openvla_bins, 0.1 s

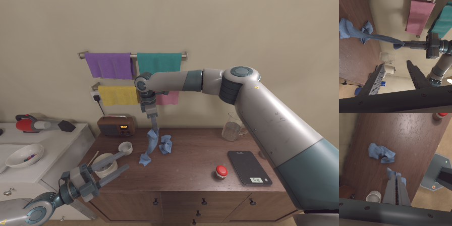R -78 81 621, 9 81 58, 23 55 -80, 4. L -201 209 495, 75 -33 57, -12 -92 -37, 64. Base. Head 0 35. Camera 801, 0 -82 -58

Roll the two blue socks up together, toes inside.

134 133 132 128 122 124 9 128 128 128 128 128 128 128 128 128 128 128 128
